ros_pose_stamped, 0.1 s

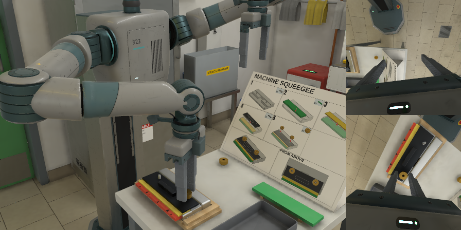R 557 -298 65, 0 0 -100, -21 98 0, 38. L 452 204 296, 0 0 -100, 0 100 0, 128. Base. Camera 1005 -836 579, -62 68 -39, 75 67 -2
right_pose: {position: {x: 0.5571, y: -0.2977, z: 0.0649}, orientation: {x: -0.108, y: 0.994, z: 0.000, w: 0.000}}
right_gripper: {position: 0.0383}
left_pose: {position: {x: 0.4517, y: 0.2042, z: 0.2959}, orientation: {x: 0.001, y: -1.000, z: 0.000, w: 0.001}}
left_gripper: {position: 0.1280}
base: {forward: 0.0000, left: 0.0000, turn_left: 0.000}

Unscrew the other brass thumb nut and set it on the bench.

right_pose: {position: {x: 0.5570, y: -0.2978, z: 0.0647}, orientation: {x: 0.195, y: 0.981, z: 0.000, w: 0.000}}
base: {forward: 0.0001, left: 0.0001, turn_left: 0.000}
